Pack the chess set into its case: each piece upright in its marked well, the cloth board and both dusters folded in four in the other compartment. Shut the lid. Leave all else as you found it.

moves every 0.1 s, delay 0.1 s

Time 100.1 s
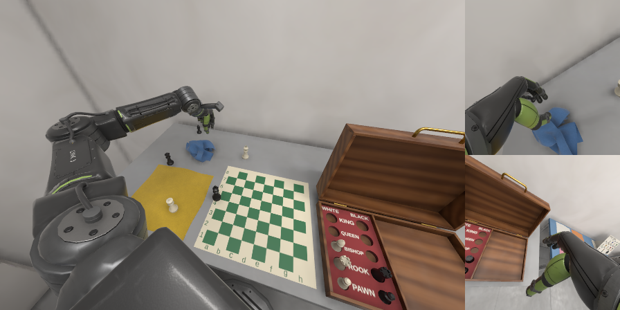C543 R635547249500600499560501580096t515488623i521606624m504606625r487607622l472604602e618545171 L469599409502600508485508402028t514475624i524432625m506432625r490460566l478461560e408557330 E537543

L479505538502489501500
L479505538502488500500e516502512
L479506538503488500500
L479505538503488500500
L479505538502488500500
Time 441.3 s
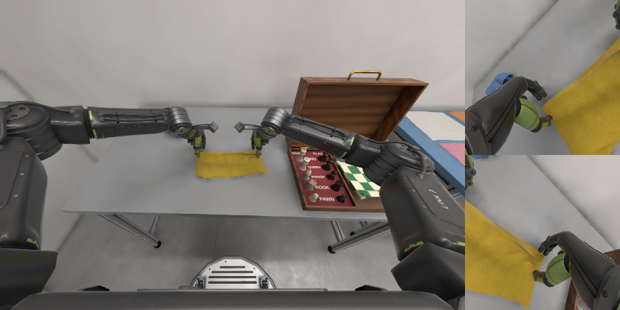C549 R524619362501599487490513599044t515517624i524576626m506576625r490540566l479539559e592569304 L464619365499599487488487402044t515483624i524424625m506423625r490460566l479461559e401543304 E500549

R501482487504492500500t500497500 L498482493504508500500
R501483488504492501500t500497500i500503500m500503500 L499482493504508500500t500503500i500497500m500497500
R501485490504493501500 L499485494504507499500
R500489492503495500500 L499489495503505499500
R500494495
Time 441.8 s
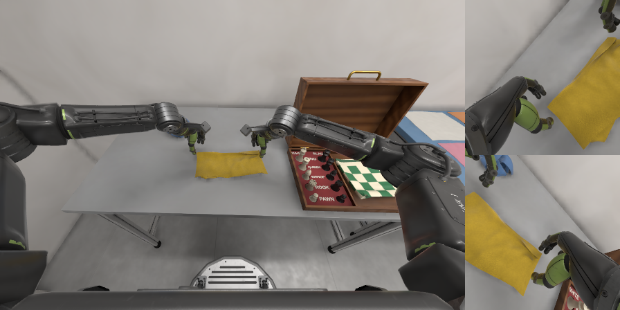C549 R524611357502600495477505597051t515514624i524580626m506580625r490540566l479539559e598566301 L463611363499600495475495403052t515486624i524420625m507420625r490460566l479461559e395541300 E500549

hold
hold
hold
R500499497500496501500t500499500i500501500m500501500 L501499499500503500500t500501500i500499500
R499498495501492501500t500498500i500502500m500502500 L502498499500506500500t500503500i500498500m500498500
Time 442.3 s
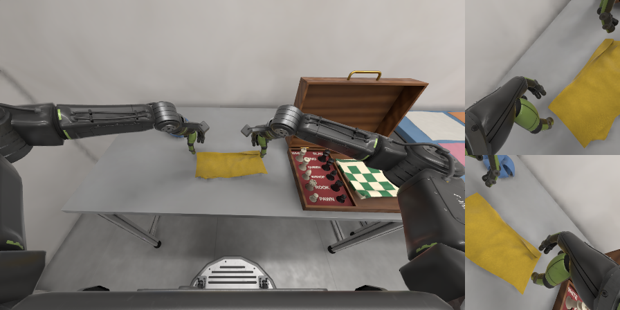C549 R524610357502600495474505596052t515513624i524580626m506581625r490540566l479539559e599566300 L463611362499600495473495404052t515486624i524420625m507420625r490460566l479461559e395541299 E500549

R499498492501489500500t500498500 L502498499501509499500
R499498490501486500500t500497500i500503500m500503500 L503498500501512499500t500503500i500497500m500497500
R499498490502484500500m500502500e510496493 L504498500500514499500
R499498490502484500500t500497500i500503500m500503500 L504498500500514499500t500503500i500497500m500497500
R498498490501484501500 L504498500500513499500
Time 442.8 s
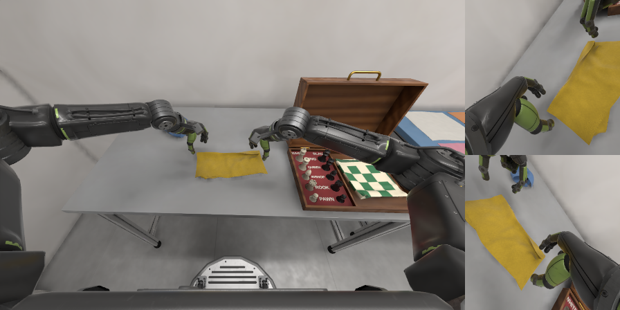C549 R524610352502600499451502587059t515510624i524584626m506584625r490540566l479539559e603565297 L465611363499600496453496412060t515490624i524416625m507416625r490460566l479461559e394542299 E500549

R498499490501484501500t500497500i500502500m500502500 L504498499500513499500t500503500i500498500m500497500
R499498490501484500500i500502500 L504498500501513499500
R499498489501484500500t500497500i500503500m500503500 L504499500501513498500t501502500i500498500m500498500
R498498489502484501500m500502500 L503498500500513498500i500498500
R498498490502484501500t500497500i500502500m500503500 L503498500500514499500t500503500i500497500m500498500e502504502
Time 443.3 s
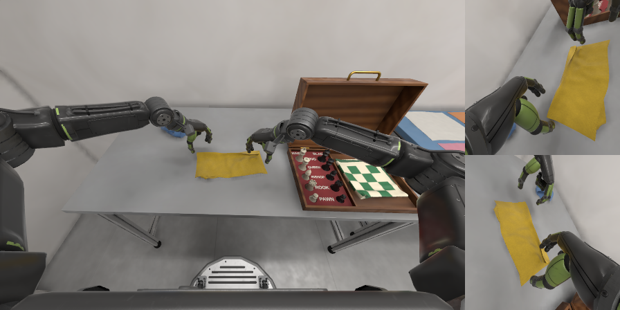C549 R523610347502600502427500568066t515506624i524588626m507588625r490540566l479539559e607565294 L467610363501600497433498426066t515494624i524413625m507413625r490460566l479461559e394544299 E500549

R499498490501484500500t500498500 L504499499500514499500t500502500
R499498490501484500500t500497500i500502500m500503500 L504498499500513499500t500503500i500497500m500497500
R498499490501484500500t500498500 L504498500501513499500
R497500490501484500500i500502500 L506499500501514499500t500502500
R489502493501484500500 L513502501499514499500
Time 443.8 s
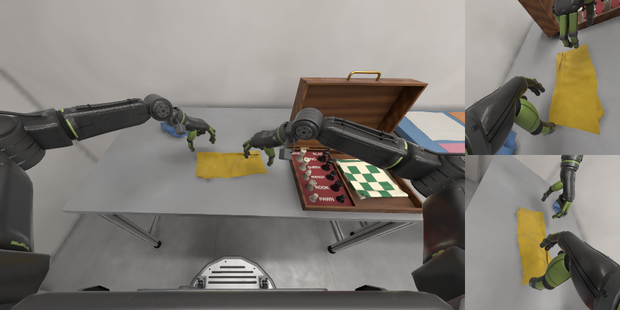C549 R522610342501600504410499543072t515503624i524590626m507591625r490540566l479539559e608565293 L469610364502600497416500446073t515497624i524409625m507409625r490460566l479461559e395548300 E500549

R480505497501484501500t500499500i500501500m500501500 L519506502499514500500t500501500i500499500m500499500
R476508499501484500500 L523508503499515500500
R476508499502484500500t500499500i500501500e481504515 L524507503499515500500t500501500m500499500
R476507498502484500500 L524507503499514500500
R475506498501484500500t500499500i500501500m500501500 L524507502499514499500t500501500i500499500m500499500e529510514
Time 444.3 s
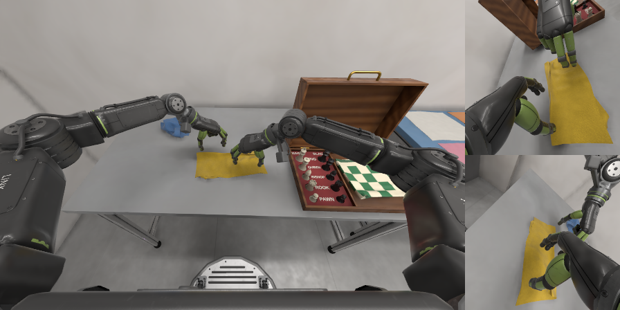C549 R510613342498600507401497514074t515502624i524592626m507592625r490540566l479539559e599567299 L481614365501600494405499470075t515498624i524409625m507408625r490460566l479461559e408555308 E500549

R476507498501484500500 L524506502499514499500
R477508498501485500500 L523507502499514500500
R482509499501489500500 L518509501499510500500
R487509500501494501500 L512509499500506500500
R492510500 L507510497
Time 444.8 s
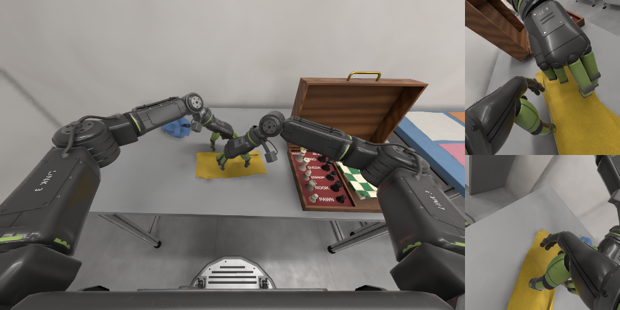C549 R499619342496600508400497492076t515501624i524592626m507592625r490540566l479539559e589572305 L491619366501600492400500491076t515499624i524408625m507408625r490460566l479461559e421560312 E500549

R494511500 L505511496
R496511501 L504511496
R496511501 L504510497
R497508500 L502508498
R499506500 L500506498
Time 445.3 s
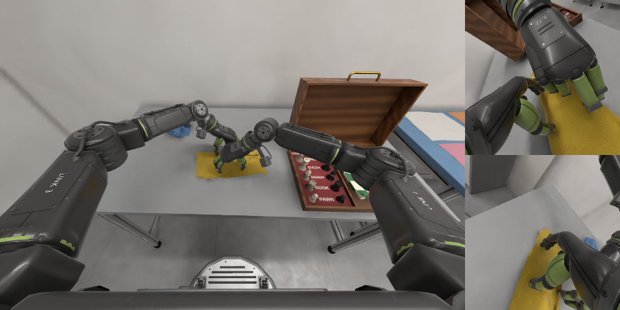C549 R497625342496600507400497491076t515501624i524592626m507592625r490540566l479539559e586575305 L494625365500600492400500491076t515499624i524408625m507408625r490460566l479461559e423563313 E500549

R500504500 L500504499
R500504499 L500504499
R500504499 L500504499
R500504499 L500504499
R500504499 L500503499
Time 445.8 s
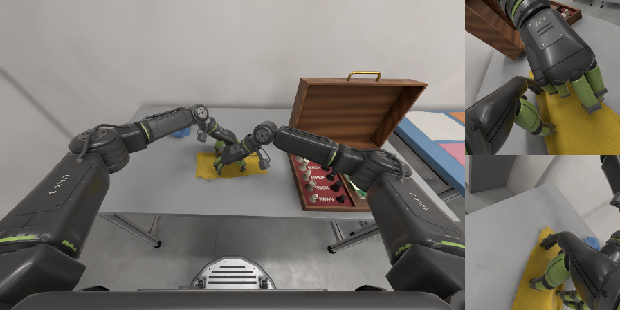C549 R497628343496600508400497491076t515501624i524592626m507592625r490540566l479539559e586576305 L494628365501600492400500491076t515499624i524408625m507408625r490460566l479461559e423565312 E500549

L499503499
R501501499
Rt501500500 Lm499499501
hold
Lm499498501
Rt501501500i500501500 Lt500498500i500502500m499501500
R500501499500500500500t501507501i499498500m500497500r500500499
Rt501514500i499494500m500493499r500500497l500500498 Lm499501501
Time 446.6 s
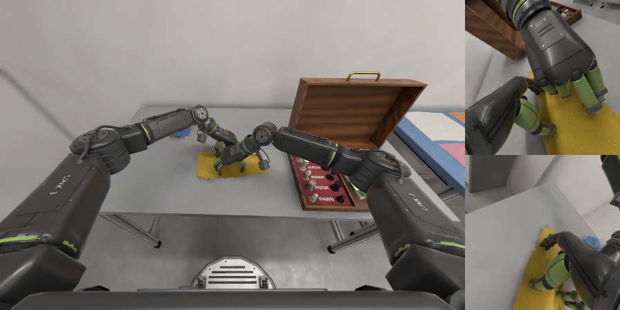C549 R497628343496600508400497491076t514501624i524592626m507592625r490540566l479539559e586577305 L494628365501600493400501491075t515498624i524409625m506408625r490460566l479461559e423566313 E500549

R500501499t501519500i499491500m500491499l501500497 Lm499501501
Ri500493500m500493499r500500497 L499502499m499501501
Rt501510499i500493500m500494500r500500497l501501498 Lt500495500i499503500m500502500
Ri500495499m500495500l500500498 Lt500490500i499506500m500505500r500499498l500500499
Rt501502500i500495500m500495501r499500497l500500498 Lt501484500i499508500m500508500r500500497l501500497
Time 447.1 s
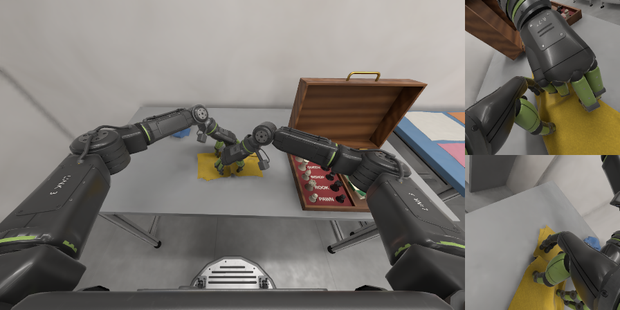C549 R497628343497600508400497491047t514519624i523581626m507581624r491540562l479540556e585577305 L494628365502600493400501491069t515494624i524411625m506409625r490460566l479461559e423566313 E500549

Rl500500498 Lt500489500i500506500r500500497
Rt501499500 Li500505500m500506500r500500497l501499497
Rt501495500i500503500m500503500r500500502l500500502 Li500504500m500505500r500500497
Rt500490501i501507500m500508500r500500504l500500503 Lt500499500r500500497l500500498
Rt500488501i501508500m500509500l500499503 Li500502500m500503501r500499498l500500499
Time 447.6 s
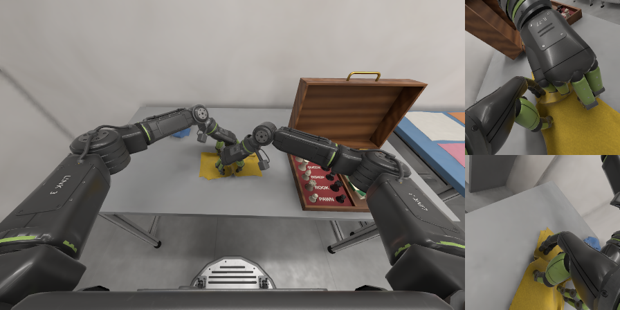C549 R496628343496600508400497491046t515518624i523580626m507579625r490540561l479540555e585577305 L494628365501600493400500491049t515483624i523420625m506418624r490460561l479460555e423565313 E500549

Rt501489500i500506500r500500502l500500502 Li500502500r500499500
Rt501491500m500502500r500500502l500500502 Ll500500501
Rt502493500i500501500r500500502 Lr500500502l500500502
Rr500500502l501500502 Lm500502500r500500502
Rt501504500i500499500m500498500 Lt500501500m500501500l500500502
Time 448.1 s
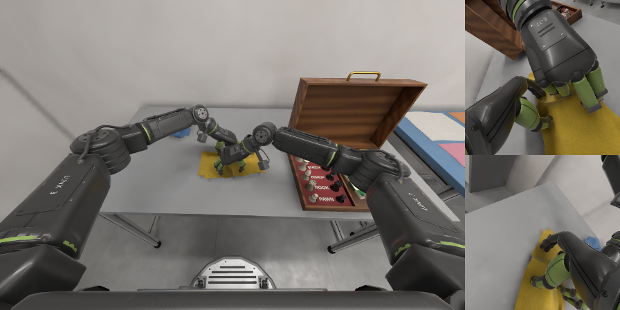C549 R496628343496600508400497491067t514505625i524587626m507586625r490540565l478539559e585577305 L494628365501600493400500491047t515483624i523422625m507420625r490459562l479460556e423565313 E500549

Rt501513500i500496500m500495500r500501499l501500499 Lt500504500i500498500m500499501r500500502
Rt501519499i499493500m500492499r500500497l500500497 Lt500507500i500495500m500496501l500500502
Rt502519499i499492500m500492499r500500497l501500497 Lt500507500i500494500m500495501r500500502
Rt502513498i500493499m500493499r500500497l501500497 Lt500506500r500500502
Rt501506499i500494499m500495500r500500497 Lt500504500i501497500m500495501l500500501
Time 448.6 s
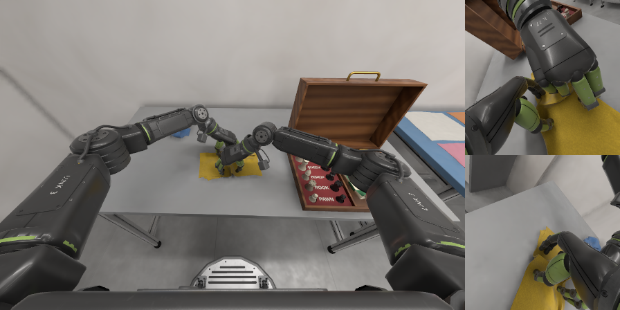C549 R497628343496600508400497491038t515524623i523578625m507576624r490540562l479539556e585577305 L494628365501600493400500491057t515490624i523417625m507419625r490459565l478460558e423565313 E500549

Rt501501500i500495500m500496500r500500497l500500498
Ri500497500r500500497l500500498 Lt500502500i500499500m499495501l500501501
Rt500497500i500499500m500500501r500501499 Lt500496500i500502500m500500501
R501501499t500493501i501503500m500504501r500500502l500500502 Lt500489500i499505500m500504500r500500499l501500499
Rt500488501i501507500m500508500r500501505l500501504 Lt501483499i499508500m500507500r500500497l501500497
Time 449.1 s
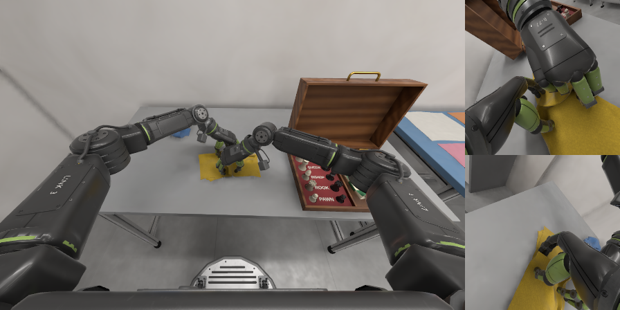C549 R496628343496600508400497491035t515524623i523575625m507574625r490540560l479539554e586577305 L494628365501600493400501491055t515488624i524418625m507418625r490459565l478461559e423566313 E500549

Rt500488501i500507500m500508500l500499505 Lt501484498i499508499m500508499
Rt501488501i500506500r500500504l500499504 Lt500491499i500506500m500506500r500500497l501500497
Rt501491500i500502500l500500502 Lt500498500i500504500m500504500r499500497
Rt501492500l500500501 Lt499501501l500500498
Lt499502501i500502500m500502501r500499497l500499498
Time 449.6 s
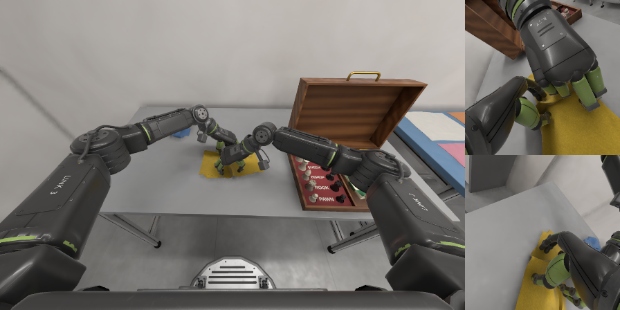C549 R496628343496600508400497491056t514511624i524582625m507582625r490540566l478539559e586577305 L494628365501600492400500491033t516474623i523426625m506427624r490460561l479461555e423566313 E500549

Rt501505500i500498500m500499500 Lt500503500m500501501r500500499l500500499
Rt501513500i500495500m500496500r500500498l501500498 Lt500506500i500498500m500497501r500500502l500500502
Rt502520499i499493500m500493499r500500497 Lt500510501i500495501m500493501r500502503l500501504
Rt502518498i499493500m500492499l501500497 Lt499509501i500494500m500492501r500500506
Rt501510498i500494499r500500497 Lt499508500i501495500m500492501r500500504
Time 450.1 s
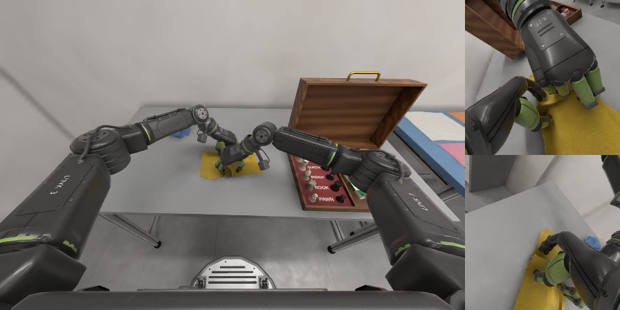C549 R497628343496600508400497491034t515527623i523575625m507575624r491540563l479539557e586577305 L494628365501600492400500491044t515483624i523423625m507424624r490460563l478461557e423565313 E500549

Rt501503500i500496500m500496500r500500497l501500497 Lt500506500i501496500m500494501r500500502l500500502
Rt500498501 Lt500505500m499495501r500500501
Rt500497501r499500497l500501498 Li500498500
Rt500496501m500501500r499500499 Lt500495500i500502500m500500501
Rt500493501i501502500m500503501r500500502l500500502 Lt501487499i499506500m500504500r500499498l501500499
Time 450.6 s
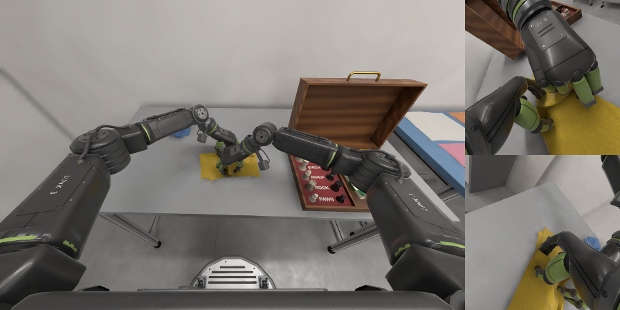C549 R496628343496600508400497491029t515528623i523572625m507571624r490540559l479540554e586577305 L494628365501600493400500491053t515488624i524419625m506421625r490460566l478461559e423565313 E500549

Rt500490501i501505500m500505501l500499504 Lt501481497i499509499m500507499r500500497l501499497
Rt500489501m500505501r500501504l500500503 Lt501483497i499508499m500508499r500500497
Rt500490501i500504500r500501503l500500502 Lt500492499r500500497l501500497
Rt501491501i500503500r500500503l500500502 Lt500500501i500503500r500500497l500500498
Rt501492501 Lt499503501m500501501r500500497l500500498
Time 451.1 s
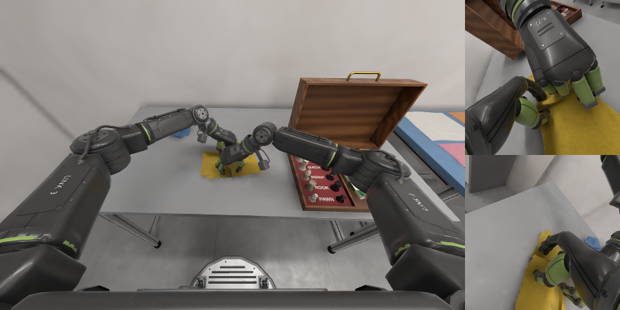C549 R496628343496600508400497491045t514518624i524578625m507577626r490541564l479539558e586577305 L494628365501600492400500491025t516469622i523429625m506429623r490460561l479460555e423566313 E500549

Ri500500501r500500502 Lt499504501r500500497l500499498
Rt501503500i500499500m500498499 Li500500501m500500501r500500499l500500499
Rt501511499i500496500m500495499r500500499l500500499 Lt500506501i500498500m500498501r500500502l500500502
Rt502517497i499493499m500493498r500500497l501500497 Lt500509501i500496500m500495501r499499505l500500503
Rt502518497i499492499m499493499 Lt500509501i501495500l500501503
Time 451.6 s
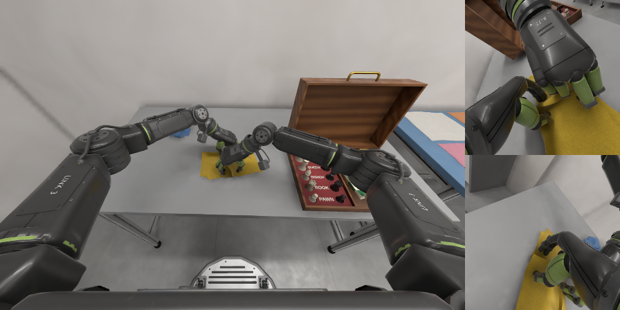C549 R497628343496600508400497491034t515524623i524575625m507572624r490540565l479539558e585577305 L494628365501600492400500491032t515476624i523428625m506429624r490460562l479460556e423566313 E500549

Rt501509498r500500497l501501497 Lt500508501m500494502r500500504l500500502
Rt500501500i500497500r500500497 Lt500506501i500497501r500500502l500500502
Rt500498501l500500498 Lt500501500m500498501r500500502l501500502
Rt500496502i501500501m501501501r499500500l501500500 Lt500494499i500502500m500501500r500501500
Rt500492502i501502500m501503501r500500502l500500502 Lt500488498i500505499m500503499r500500497l501500499
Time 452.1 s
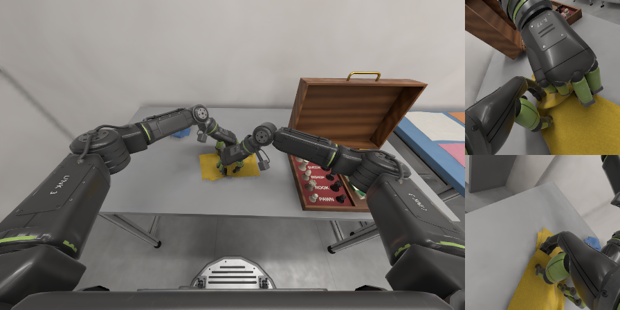C549 R496628343496600508400497491023t516531623i523570625m506569624r490540561l479540555e586577305 L494628365501600493400500491040t515481624i524424626m506427625r490460566l479461559e423565313 E500549

Rt499489501i501503500m500505501r500500504l500500503 Lt501484497i499507499m500506499l500500497
Rt499490501i500503500r500501503l500500503 Lt501489498r500500497
Rt500491501i500503500r500500502 Lt500496500r500500497l500500498
Rt500497501r500500502l500499502 Lt500501501i500502500
Rt501505500i500498500m500497500r500499500 Lt499504501i500501500m500499501r500499500
Rt501512498i499494500m500494499r500500497l500500498 Lt499507502i501500501m500497502r500500502l500500502
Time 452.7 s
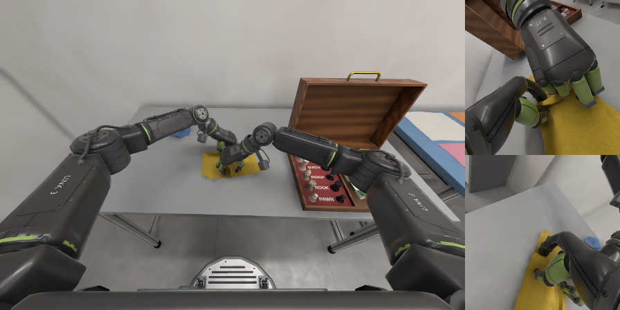C549 R497628343496600508400497491036t514522624i524574625m506573625r490540566l479539559e586577305 L494628365501600492400500491021t516467623i523430625m506433624r490460561l479460555e423566313 E500549

Rt502517496i499492499m500492498l501500497 Lt499509502i501499501m500496502r500500504
Rt502514497i499493499m500493498r500500497 Lt500504501m500498501r500500504l500501504
Ri500494499r500500497l501501498 Lt500504501i500501500m500499501r500500502l500500502
Rt500505499m500497499l500500498 Lt500501500i500501500m500499501r500500501l501500502
Ri500496499m500498500r500500497l500500498 Lt500494499i499504499m500502500l501500500
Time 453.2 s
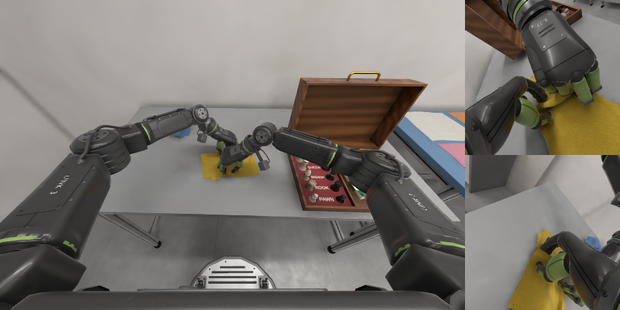C549 R497628343496600508400497491011t516538621i523565624m506564623r491540561l479540555e586577305 L494628365501600492400500491028t515474624i524430625m506432625r490460565l478461559e423565313 E500549

Rt500502500i500497500l500500498 Lt501487497i499506499m500505499r500500497l501500497
Rt500498501i500499500m500500501r500501497l500501498 Lt501483496i499508498m500507498
Rt500499501i500498500l500501498 Li500507498r500500497
Rt500501500m500499500r499501498 Lt500492498i500505499m500504499r500500497l500500498
Rm500499500r499501499l500501499 Ll500500498
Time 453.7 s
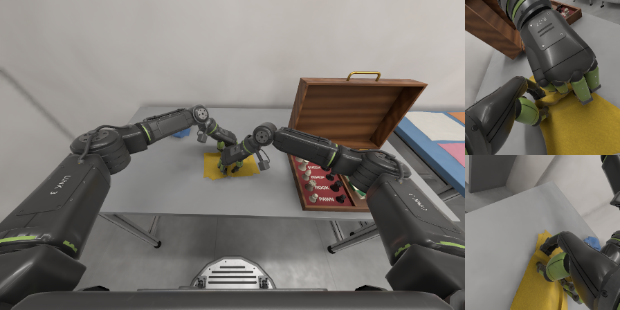C549 R497628343496600508400497491010t515538622i523564624m506563624r491541557l479540552e586577305 L494629365501600492400500491007t517460621i523439623m506438623r490460562l479461556e423566313 E500549

Rt500500501 Lt500498499m500502500r500500497l500499498
Rt500498501i500499501m500501501r500502500 Lt499500501i500501501m500501501r500499497l501499498
Rt500497501i500500501r500501501l500500501 Lt499503501i500500501m500500501l500499498
Rr500500502l500500502 Lt499503501
Rt500498501r500499503l501499503 Lt499503501r499499500
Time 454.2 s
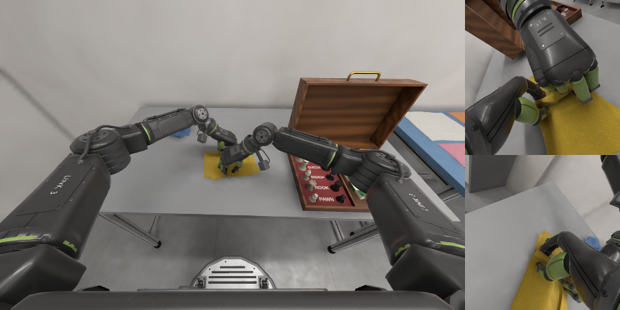C549 R497628343496600508400497491012t515536623i523563625m506563624r490542557l478541552e586577305 L494628365501600492400500491007t516461622i523440625m506439624r490459558l479459553e423566313 E500549

Rt500498501r500499503 Lm500499501r499499501l500500501
Rr500499503l501499502 Lt499502501r500500502l500500502
R501500499l500500502 Lt499503501i500499500r500500502
Rt500498501r500500502l500500502 Lr500500503l501501502
R500500499r500500502 Ll501501502
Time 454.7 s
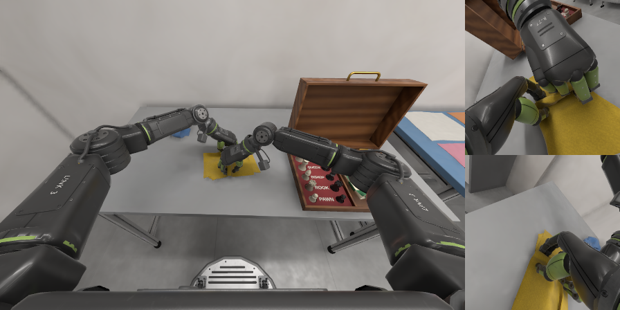C549 R497628343496600508400497491013t515535624i523564625m506563624r490541562l479540556e586577305 L494628365501600492400500491009t516463623i523439624m506439624r490459561l478460555e423565313 E500549

Rm500500501l500499501 Lr500501502l501501502
Lt500503501i501499501m500498501r500501502l500500502
Rr500500501l500500501 L499501499
Lr500500501l500500501
Ri501499500 Lt499503501i500499500r500500501
Rt500499500i501496500m500497500r500499502l501500502 Lt499502501i500502500m500502501r500500503l500501502
Rt501506498i500497499m500496498r500499501l501500501 Lt500496499i499503499m500501500r500500502
Rt502515495i499493498m500493497r500500498l500500498 Lt501488496i499506498m500505498r500500498l500500499
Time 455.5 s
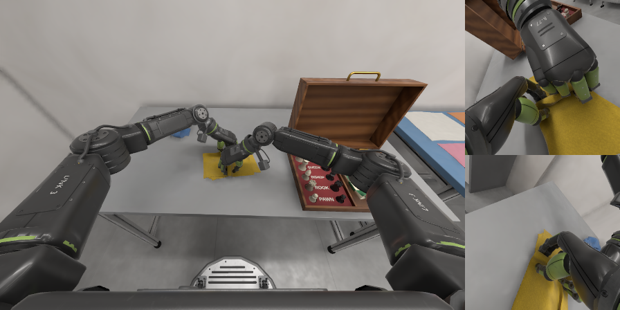C549 R497628343496600508400497491011t515535624i524562625m506560625r490540565l479539559e586577305 L494628365501600492400500491009t516464624i524440625m506440625r490460566l478461559e423565313 E500549

Rt502521492i498491497m500491496l500500497 Lt501483494i499508497m500507497l501499497
Rt502519493i498491497m500492497r500500497 Li499507498r500500497
Rt502517493r500500497l501501498 Lt501482493i498509497m499508497r500500497l501499498
Rt502518492i499491497m499492497l501501498 Lt501482492i498510497l501500498
Rt502518492i499490497m499491496r500500497l501501498 Lt501482492m499508497r500500497l500500498
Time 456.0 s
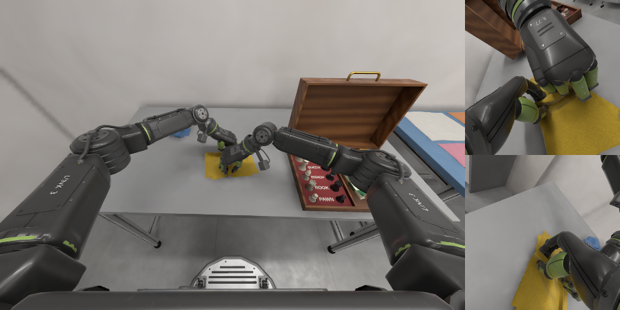C549 R497628343496600508400497491001t516542622i523559624m506558624r490540561l479540555e586577305 L494628365501600492400500491000t517458622i523442624m506443623r490460561l479460555e423565313 E500549

Rl500500498 Li499511496l500500498
Rt502519492r500501497l500500498 Lt501482492r500499497l500500498
Rm500491496l500500498 Lm500508497l500499498
Ri499490496l500501498 Li498511496r500499498l500499498
Rm500490496r499501499
Ri498489496 Lr500499499l500499499
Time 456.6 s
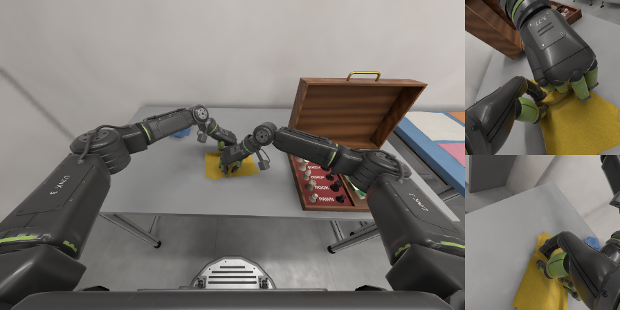C549 R497628343496600508400497491001t516542622i524559625m506558624r490542557l478541551e586577305 L494628365501600492400500491000t517458622i524442625m506443624r490459557l478459552e423565313 E500549

R500498499r500501499 L499499499t501481491m500508496
R500495499t502520491r500501499 L499496499r499499499
R500491499 L499491500r499499499e500492502
R500487498e501492503 L500487500i498512496
R500485498 L500485499
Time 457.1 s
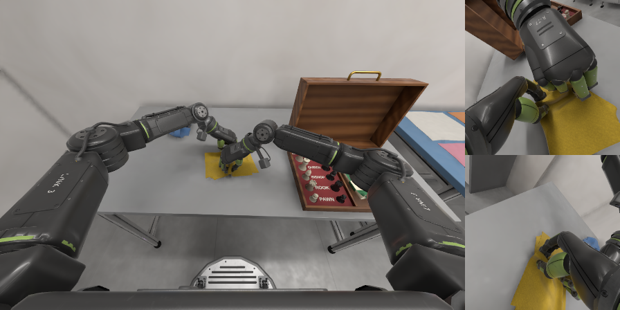C549 R497625342496600508400497491001t516542622i523559625m507558624r490543556l478541551e586574305 L494625365500600492400500491000t517458622i524442625m507443623r490457556l478458551e423562313 E500549

R500484499 L500484498
R499485499 L499485499m499509496
R499485499 L499485500
R499485498 L500485499
R500485498 L501485499t501480491
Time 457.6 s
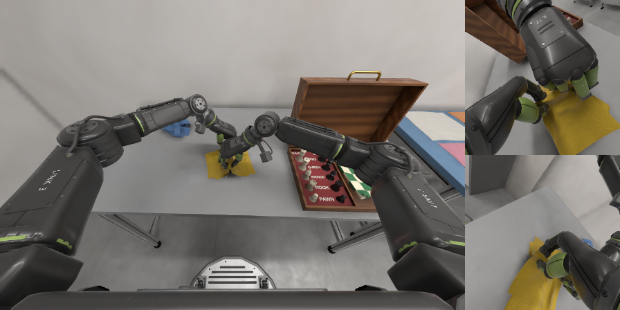C549 R497617342496600508400497491001t516542622i523559625m507558624r490543556l478541551e587571306 L494618365501600492400500491000t518458623i524443625m507444624r490457556l478458551e421559313 E500549

R500487499 L500487499
R500490499 L500490499
L500494499
R500497499
hold
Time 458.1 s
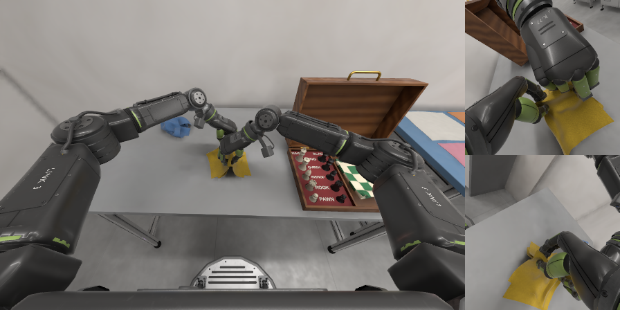C549 R497613342496600508400497491001t516542622i523559625m507558624r490543556l478541551e587569306 L494614365500600492400500491000t517458623i524443625m507444624r490457556l478458551e421557313 E500549

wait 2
Li497512495
hold
L500498499
R500495499 L500494499
R500489498 L500489499
R500481498 L500482499t501480491
R500477498 L500477499
R499475498 L500475498e500485501
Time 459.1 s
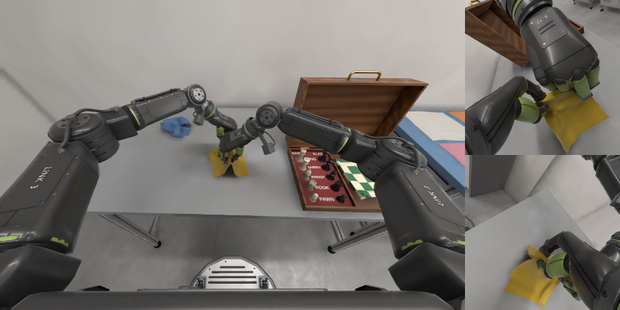C549 R497608342496600508400497491001t516542622i523559625m507558624r490543556l478541551e587566307 L494608365501600492400500491000t517458623i523443625m507444624r490457556l478458551e421554313 E500549

R499474498 L500474498
R500474498e499485503 L500474498
R500475497 L500475497
R500476494500501499500 L501476495500501500500
R499477490500502499500 L502477491500503500500
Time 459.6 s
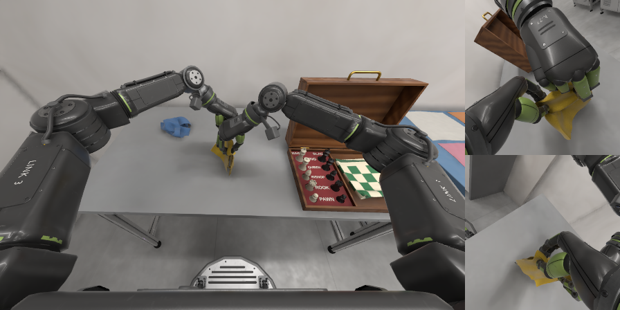C549 R497595342497600508400497492001t516542622i523559625m507558624r490543556l478541551e587559308 L494595364501600492400500491000t517458623i523443625m507444624r490457556l478458551e420546313 E500549

R500476489500503499500 L503476489500503500500
R500476489500503499500 L503476489500503500500
R500476489500503499500 L502477489500503500500
R500477489500503499500 L502477489500503500500
R500477489500503500500 L503477489500503500500e501486498
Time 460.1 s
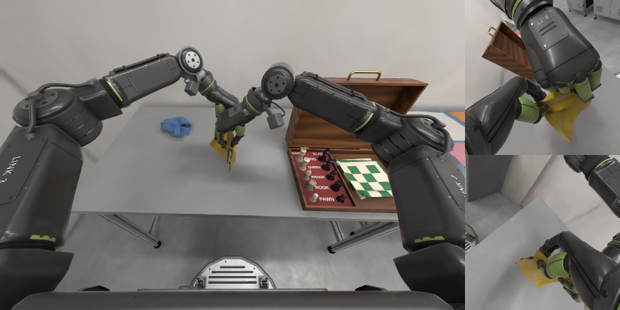C549 R497583336499600508400499497001t516542622i523559625m507558625r490543556l478541551e588552308 L495583359500600492400500497000t517458623i523443625m507444624r490457556l478458551e419541312 E500549

R500477489500503500500e501485499 L503477489500503500500e502489499
R500481490499502499500e500486500 L502481491e501492499
R500486493 L502486493500501500500e502493500
R499492496500501500500 L501492496
hold
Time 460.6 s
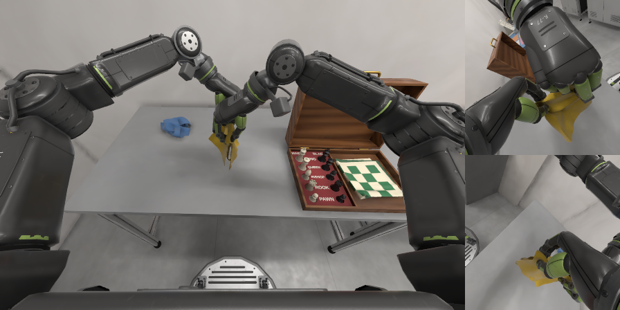C549 R497573332500600508400500501001t516542622i523559625m507558625r490543556l478541551e589547308 L497574355500600493400500500000t517458623i523442625m507444624r490457556l478458551e419536311 E500549

hold
hold
B500499500
B500494500
B500487500
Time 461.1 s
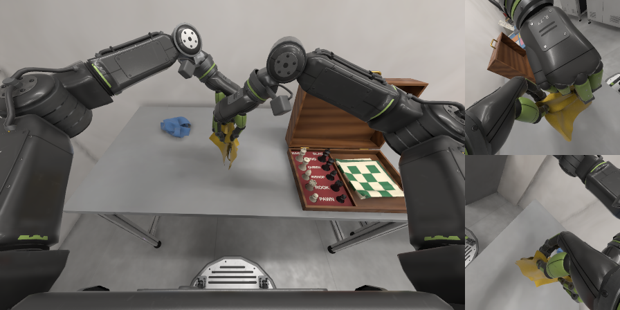C549 R497573332500600508400500501001t516542622i523559625m507558625r490543556l478541551e589546308 L497573355500600492400500500000t517458623i523443625m507444624r490457556l478458551e420536311 E500549

B500480500
B499473499
B499466499
B499461499
B500455499
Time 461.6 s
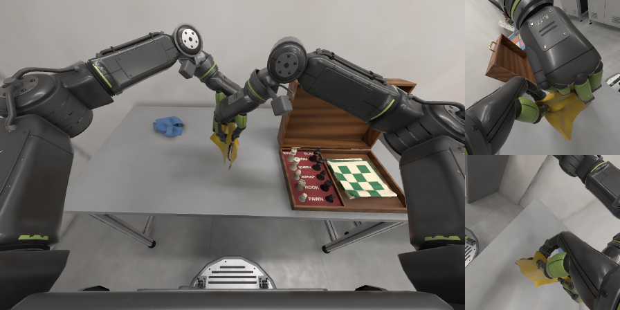C549 R497573332500600508400500501001t516542622i523559625m507558625r490543556l478541551e592546308 L497573355500600492400500501000t517458623i523442625m507444624r490457556l478458551e422536311 E500549

B500450499
B499445499
B499441498
B499437498
B499434499
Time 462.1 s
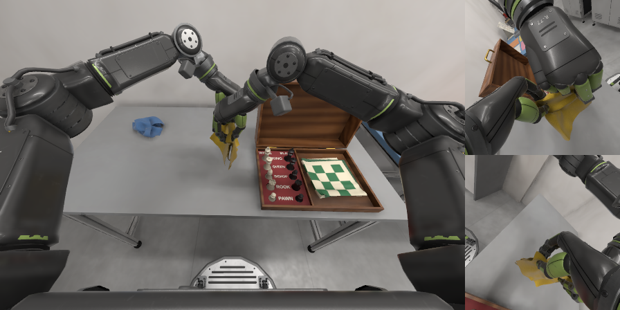C549 R497573332500600508400500501001t516542622i523559625m507558625r490543556l478541551e593546308 L497573355500600492400500501000t517458623i523442625m507444624r490457556l478458551e423536311 E500549

B499433499
B499432498
B499432498
B499432499
B499432499
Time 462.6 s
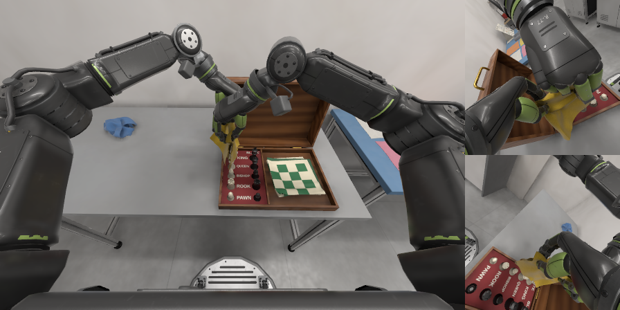C549 R497573332500600508400500501001t516542622i523559625m507558625r490543556l478541551e592546308 L497573355500600492400500500000t517458623i523442625m507444624r490457556l478458551e423536311 E500549

B499434498
B499437498
B499440499
B499445499
L497499499 B499448499
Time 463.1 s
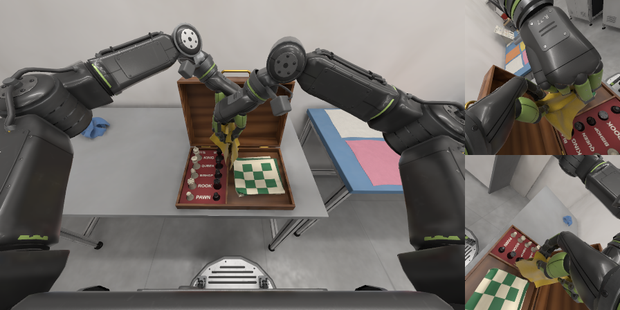C549 R497573332500600508400500501001t516542622i523559625m507558625r490543556l478541551e591546308 L496573355500600492400500500000t517458623i523442625m507444624r490457556l478458551e421536311 E500549

B499453499
B500459499
B500465499
B500472499
B499479500
